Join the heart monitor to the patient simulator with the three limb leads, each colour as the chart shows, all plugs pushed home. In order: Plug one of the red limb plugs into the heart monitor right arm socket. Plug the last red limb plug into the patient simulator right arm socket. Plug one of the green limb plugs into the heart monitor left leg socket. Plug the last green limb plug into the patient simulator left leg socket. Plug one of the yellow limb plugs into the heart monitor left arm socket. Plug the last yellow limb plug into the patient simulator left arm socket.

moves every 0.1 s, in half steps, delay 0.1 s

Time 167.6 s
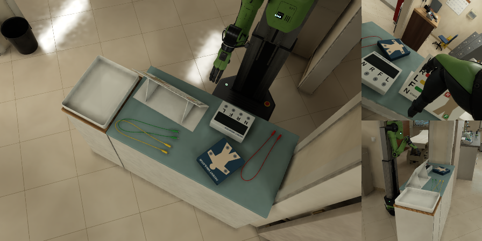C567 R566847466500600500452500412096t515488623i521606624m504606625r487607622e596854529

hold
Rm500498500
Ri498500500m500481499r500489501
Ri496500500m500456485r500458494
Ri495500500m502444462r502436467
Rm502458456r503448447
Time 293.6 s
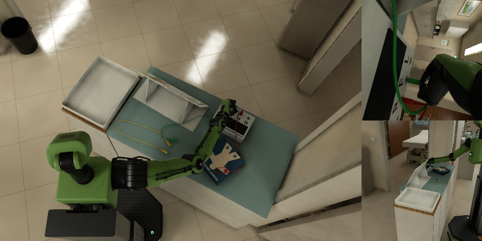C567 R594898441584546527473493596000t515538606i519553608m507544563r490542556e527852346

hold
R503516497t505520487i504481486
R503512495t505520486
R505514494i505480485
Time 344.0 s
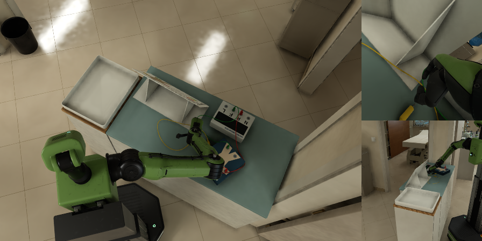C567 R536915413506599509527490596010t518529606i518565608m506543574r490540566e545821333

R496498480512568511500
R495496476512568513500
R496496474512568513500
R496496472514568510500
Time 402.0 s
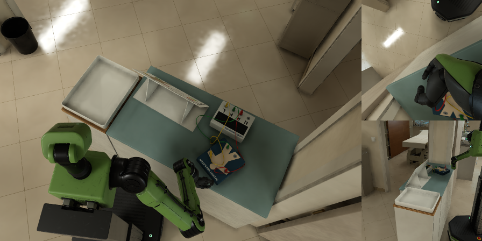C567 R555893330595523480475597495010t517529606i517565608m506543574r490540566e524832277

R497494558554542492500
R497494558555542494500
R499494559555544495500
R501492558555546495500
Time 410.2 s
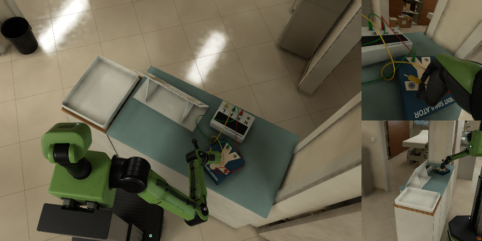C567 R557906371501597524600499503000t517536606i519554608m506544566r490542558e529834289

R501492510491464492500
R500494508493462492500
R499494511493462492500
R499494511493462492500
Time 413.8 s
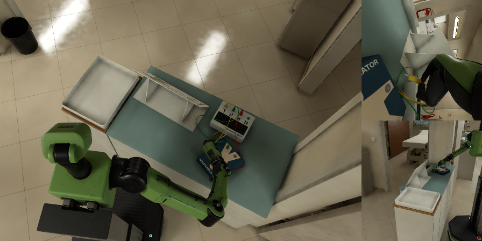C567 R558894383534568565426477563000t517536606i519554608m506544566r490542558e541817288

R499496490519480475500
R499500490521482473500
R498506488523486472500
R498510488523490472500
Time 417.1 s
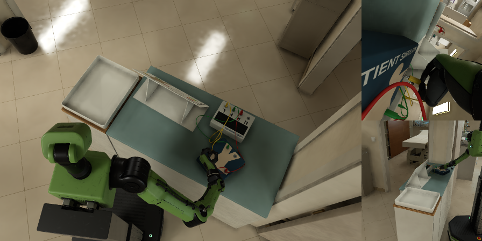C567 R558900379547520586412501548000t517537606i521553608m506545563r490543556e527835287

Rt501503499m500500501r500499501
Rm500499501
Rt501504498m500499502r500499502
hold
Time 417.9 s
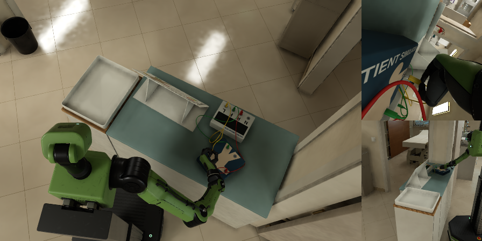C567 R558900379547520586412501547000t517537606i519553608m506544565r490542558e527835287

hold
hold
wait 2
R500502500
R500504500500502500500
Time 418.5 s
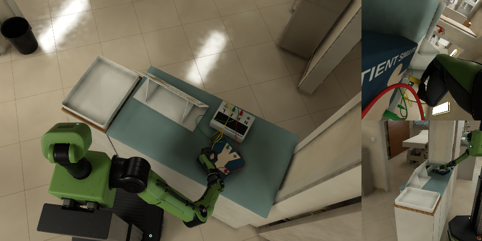C567 R558900379547520586412501548000t517537606i519553608m506544565r490542558e527835287

R500506500
R500506500500502500500
hold
Rt502505498i501495497
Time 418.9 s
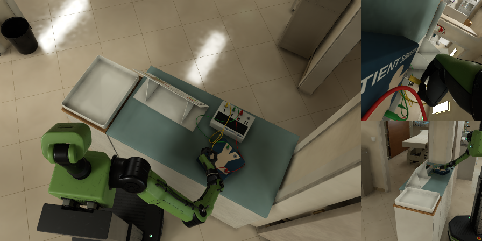C567 R558900380548520586413501549000t516537606i519553608m506544565r490542558e527836288

Rt502506497i501494496m500501499r500500499
Rt502507497i501493496
Rt502508496i502492495
R501500497m500500499r500501499
R501496497500498500500
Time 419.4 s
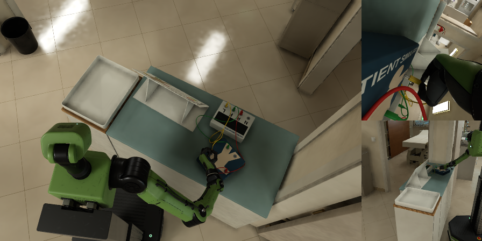C567 R558900380548520586413501549000t516537606i519553608m506545564r490542557e526836288

R501498497
R500498500
Rt501506497i498494497
R499498503t501504498i498496498
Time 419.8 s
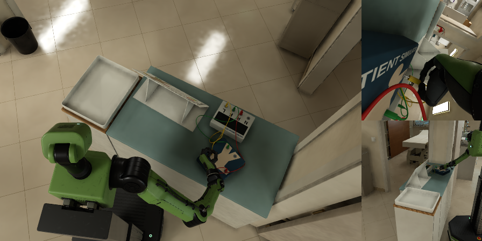C567 R558900380547520586412501548000t517537606i522553608m506545563r490543556e527835288

R499500503m500500501r500499501
hold
Rm500500502
hold
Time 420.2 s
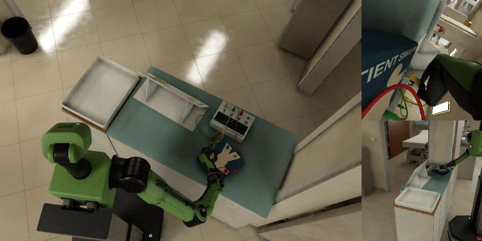C567 R558900380547520586412501548000t517537606i519553608m506545564r490543557e527835288

hold
hold
R501498502
R505498503
R507500502500502500500
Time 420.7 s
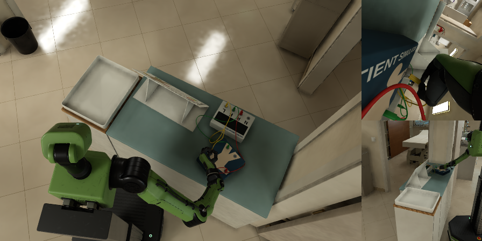C567 R558900380547520586412501548000t517537606i519553608m506545565r490542557e527835288

hold
R503502501
hold
R500500500
hold
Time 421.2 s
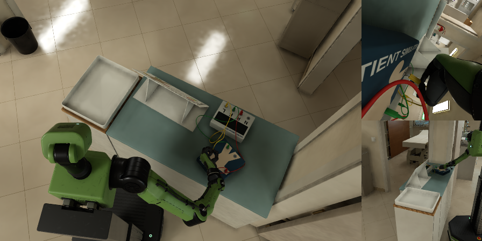C567 R559900381548520585413501549000t517537606i519553608m506545565r490542557e527835289

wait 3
R500502500
R499506498500502500500
R499506498
R500504500
Rr500500501
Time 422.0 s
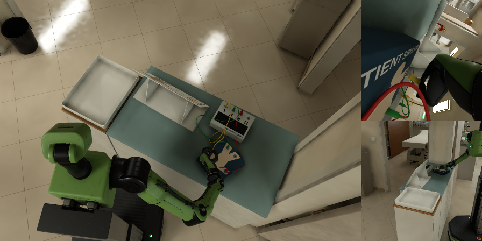C567 R559901380549520585413501550000t517537606i519553608m506545565r490542557e526836289

Rt501505498i501494497
Rt501506497i501494496m500500499r500500499
Rt501507496i501493495
R499504498501500497500t502508496i502492495m500500498
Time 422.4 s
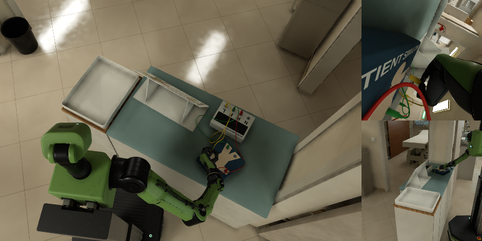C567 R559901380549520585413501550000t517537606i519553609m506545565r490542558e526836289

R499506496505500496500t502509496r500501499
R496506493512500492500
R496508489519498488500
R496510487521500487500
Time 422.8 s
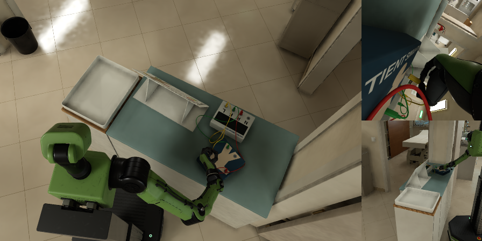C567 R558900380549514586413501549000t518538607i522553609m506545563r490543556e525838290

R498510486518500490500
R499508490510502493500
hold
hold
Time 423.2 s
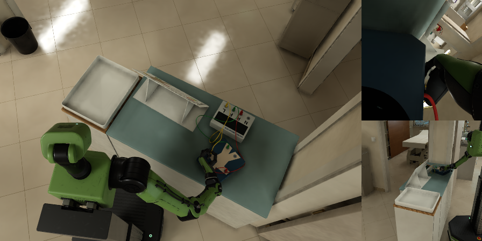C567 R558901378549500587413501549000t518538607i522553609m506545563r490543556e521842294

hold
hold
hold
R501504496
R500504494
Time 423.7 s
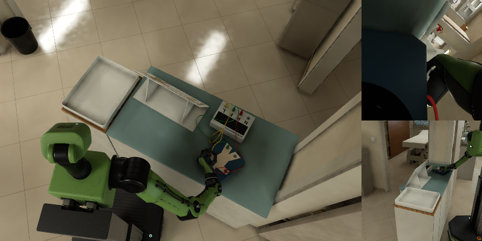C567 R558901378549499587413501549000t518538607i522553609m506545563r490543556e521843294

R500506492
R502508493
R502510493
R503512495498502501500
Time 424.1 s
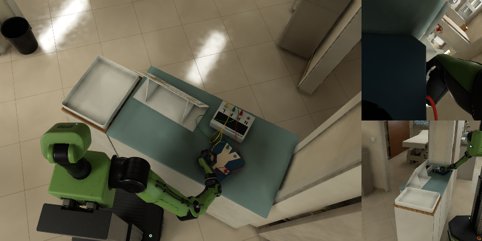C567 R558901378549499587413501549000t518538607i522553609m506545563r490543556e521843294

hold
R503510495498502501500
hold
hold
R504512492
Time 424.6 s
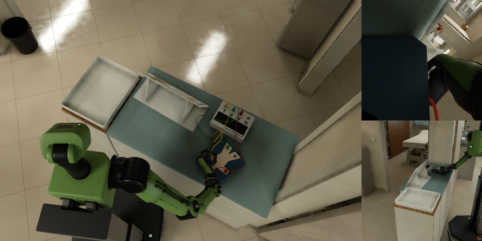C567 R558901378550499587413501550000t518538607i522553609m506545563r490543556e520843295

R503514491
R503514491497504499500
R504512492
R504510492
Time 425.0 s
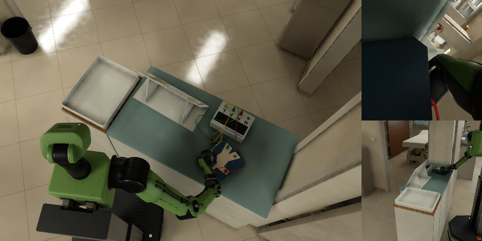C567 R558902377551499586414501551000t518538607i522554609m506545563r490543556e520844295

hold
hold
R501506497498500501500
R500502500
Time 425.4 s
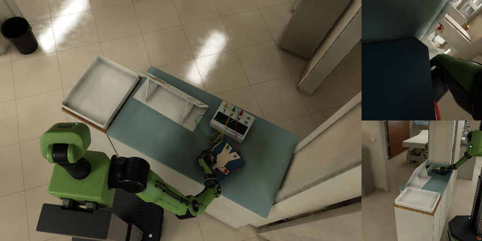C567 R558902377551498586414501551000t518538607i522554609m506545563r490543556e520844295

R500502500
hold
hold
hold
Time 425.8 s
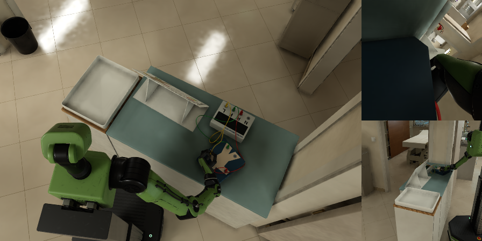C567 R558902378551499586414501551000t518538607i522554609m506545563r490543556e520844295

Ri499491494
Rt500504497i498495495m500499503r500499503
Rt499498499i497502498m500499506r500497506
Rt499495500i497507499m500498509r500498506
Rt500494500i499508499m500499508r500498507
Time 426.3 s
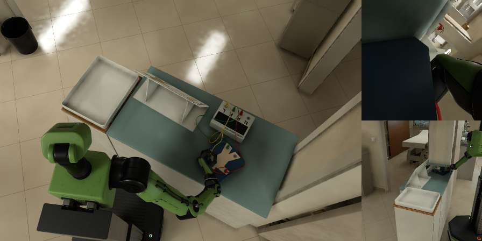C567 R558903378551499586414501551000t518538606i520554608m506544566r490542558e520844295

Ri498507500m500500506r500499505
R498498501t500498500i499503500
hold
Ri500499500
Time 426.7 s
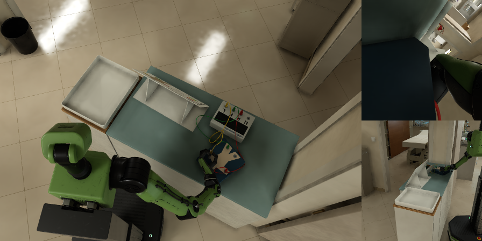C567 R558903378551499586414501551006t517532606i518562608m507543574r490540566e520844295

hold
R500498500497498503500
R501494504485498511500
R504490505476496516500
R501490504474498517500
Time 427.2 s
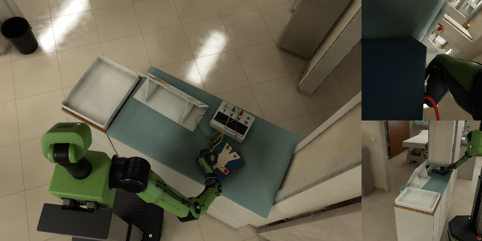C567 R558903378550504586414501550005t517532606i518562608m507543574r490540566e521842293

R501494502475500514500
R501498502479502513500
R501498502482504510500
R500498500490502507500
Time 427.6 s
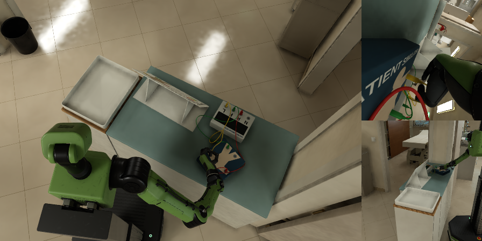C567 R558902379549526583414500551005t517532606i518562608m507543574r490540566e527835287

R500498500
R500500500500500500500
R498500501
hold
Rt500505500i501495500
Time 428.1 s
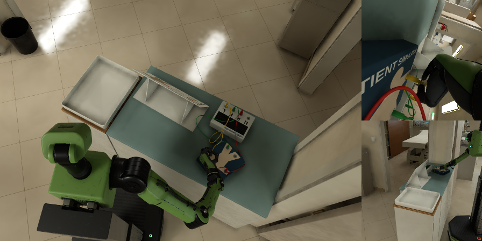C567 R558902379549530582414500551005t517532606i518562608m507543574r490540566e528833286

R500504500500502500500
R501506502i500495500
R499504503500502500500i500495500
Rt500501500i500495500
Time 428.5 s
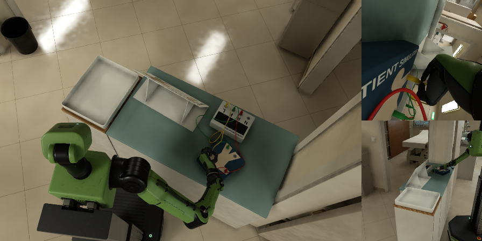C567 R558903379550530582415500552000t517536606i519557608m507543574r490540566e528834286

Rt500496500i501495500
Rt501503498i501495498m500500499
R502502499t501510494i502490493m500500497r500501498
R502504499500502500500t502517490i503486489r500500497
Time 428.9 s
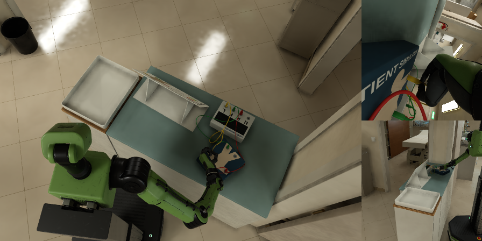C567 R558903379550530581415500552000t517535607i519553609m507543574r490540566e528834286

R501506497t502517490i503485489m500500497
Rt502516491m500500497r500500497
R503508495m500500497r500500497
R503508497500502500500i503485490m500500497
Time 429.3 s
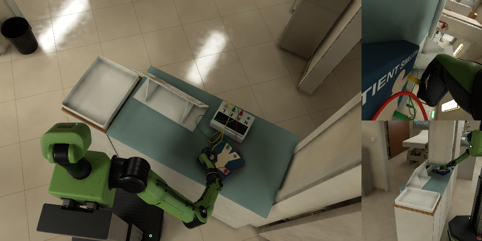C567 R558903379550530581415500553000t517538605i519552607m507543571r490540563e527834287

R503508497m500500497r500501497
hold
Rm500500497r500501497
hold
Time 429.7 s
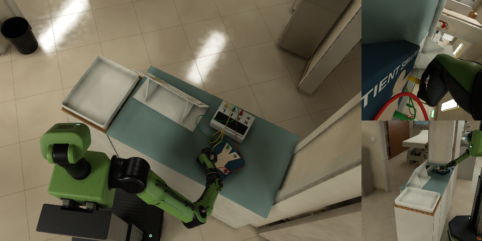C567 R558903379551529581415500553000t516538605i519552607m507543566r490541559e527835287

Ri503486491m500500498
R501504497t503508496i502493495m500500502r500500502
R500502500t502498501i499505499m500500506r500499506
Rt501492502i498512500
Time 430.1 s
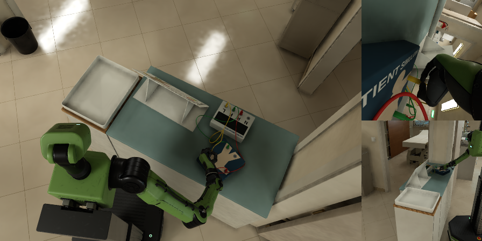C567 R558903379550529581415500553000t517537605i522553608m507543566r490541558e527835287

Rt500491502i495513500m499500506r500499506
Rt500491502i497510501m499500505r500500504
R499496496500498500500t500497500i499503501
R494490487498494501500
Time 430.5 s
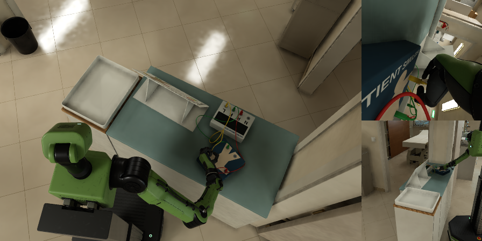C567 R558904379551530581415500553011t518528607i518566607m506543573r490540565e527835287

R489482478499488503500i500499500
R485468471501478504500
R486454469501472504500
R490440474504466505500
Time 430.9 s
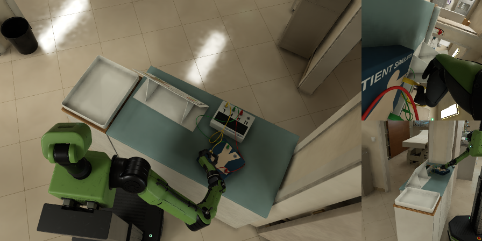C567 R556899374541531586410498543011t518529607i518566608m506543574r490540566e530830284

R497432478504464507500
R510428478501464510500
R521426473495464512500
R533424465493464511500
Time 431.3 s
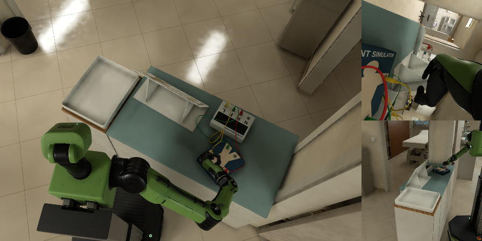C567 R555887370520531593403494523011t518529607i518565608m506543574r490540566e539818284

R538426461490466509500
R533438465490474509500
R523454474494482506500
R511476488497492503500
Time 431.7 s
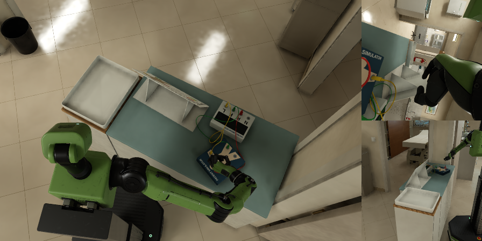C567 R561872362494539592401486499011t518529607i518565608m506543574r490540566e548805291

R503492497
hold
hold
hold
